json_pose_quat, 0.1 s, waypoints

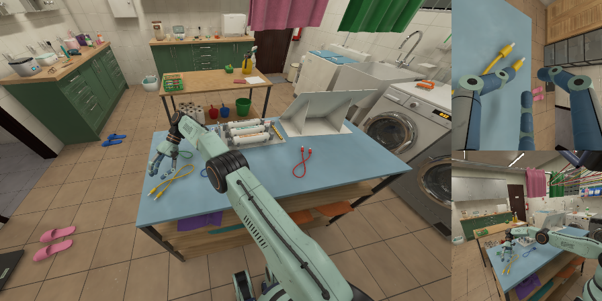R 486 407 75, -58 55 -60, 39 84 39, 35, tips 0 -26 147, 22 13 147, -22 13 147. Base. Head -12 46. Camera 54 194 609, 68 -14 -72, -20 -98 0
{"arm": {"position": [0.486, 0.407, 0.075], "rotation": [0.360, -0.112, -0.888, -0.264], "gripper": 0.035, "thumb": [0.000, -0.026, 0.147], "index": [0.022, 0.013, 0.147], "middle": [-0.022, 0.013, 0.147]}, "base": [0.000, 0.000, 0.000], "head": [-0.201, 0.800]}

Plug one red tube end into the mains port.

{"arm": {"position": [0.486, 0.395, 0.076], "rotation": [0.357, -0.112, -0.889, -0.264], "gripper": 0.025, "thumb": [0.000, -0.021, 0.145], "index": [0.017, 0.010, 0.145], "middle": [-0.018, 0.011, 0.144]}, "head": [-0.197, 0.800]}
